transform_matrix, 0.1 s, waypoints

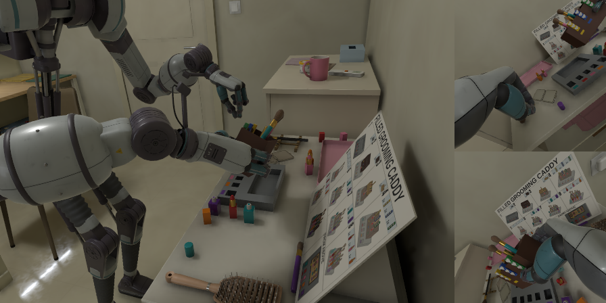R 682 -153 204, 10 91 -41, 91 -25 -33, 64, tips 21 16 153, 30 100 155, 6 101 154. L 533 249 153, 22 -4 -97, -96 17 -23, 0, tips 21 -49 153, 25 -66 155, 9 -54 86. Base. Camera 864 -794 528, -31 84 -44, 95 31 -7
right matrix: 0.402 0.910 0.100 0.682 0.340 -0.250 0.907 -0.153 0.850 -0.331 -0.410 0.204; gripper: 0.064; thumb: 0.021 0.016 0.153; index: 0.030 0.100 0.155; middle: 0.006 0.101 0.154
left matrix: -0.178 -0.958 0.224 0.533 -0.984 0.174 -0.038 0.249 -0.003 -0.227 -0.974 0.153; gripper: 0.000; thumb: 0.021 -0.049 0.153; index: 0.025 -0.066 0.155; middle: 0.009 -0.054 0.086
base: 0.000 0.000 0.000

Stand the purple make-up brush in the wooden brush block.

right matrix: 0.167 0.979 0.113 0.686 0.394 -0.172 0.903 -0.080 0.904 -0.106 -0.414 0.191; gripper: 0.050; thumb: 0.026 0.053 0.145; index: 0.029 0.076 0.150; middle: 0.006 0.089 0.151
left matrix: -0.175 -0.959 0.224 0.533 -0.984 0.174 -0.026 0.249 -0.014 -0.225 -0.974 0.154; thumb: 0.022 -0.052 0.152; index: 0.026 -0.062 0.154
base: 0.000 -0.001 -0.001
